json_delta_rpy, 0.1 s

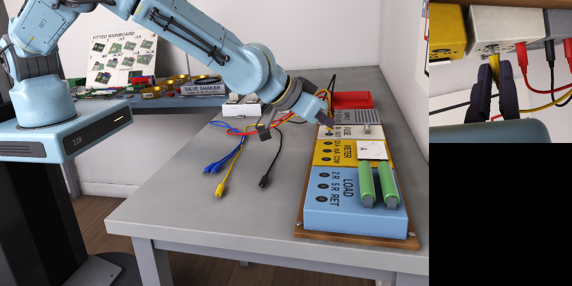R 778 7 72, 66 38 -64, -50 87 0, 10. Base. Camera 814 -680 296, -35 87 -35, 94 33 -12

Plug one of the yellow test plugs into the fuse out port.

{"arm": {"position": {"x": -0.3, "y": -0.5, "z": -6.4}, "grip": 0.00}}
